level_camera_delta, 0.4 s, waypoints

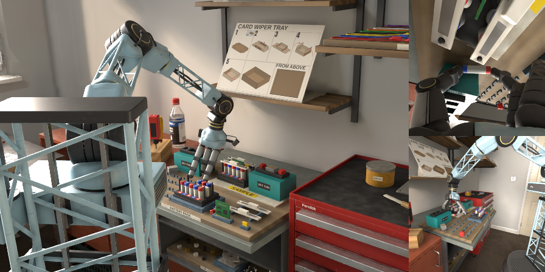R -14 712 1796, -19 98 8, -36 1 -93, 59, tips 0 -42 176, 30 118 163, 0 40 178, -30 115 165. Base. Camera 1633, -1 31 95, 100 4 0

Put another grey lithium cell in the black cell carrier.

R514440438499481502485t500520496i500487508m500472493r500489507 B500500500
